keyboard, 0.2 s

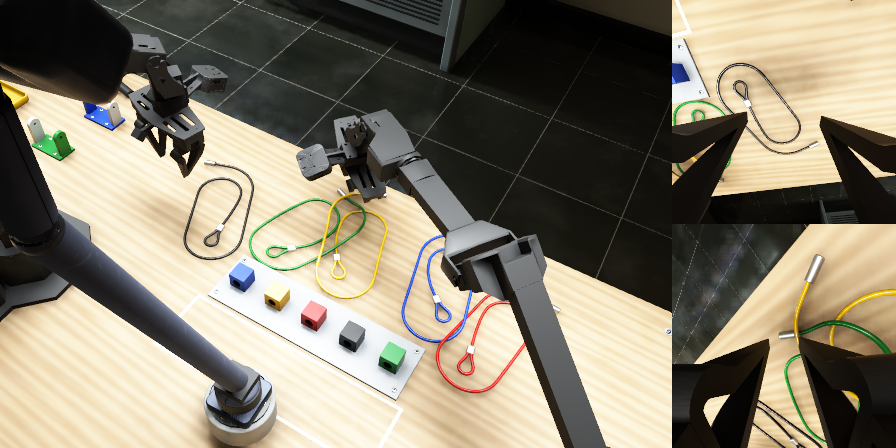R 52 840 836, -16 93 34, 35 37 -86, 27. L -243 758 792, 1 100 -1, -70 2 71, 66. Camera 893, 3 75 66, 100 -3 0

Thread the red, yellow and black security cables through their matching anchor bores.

R> q2 l1 x7
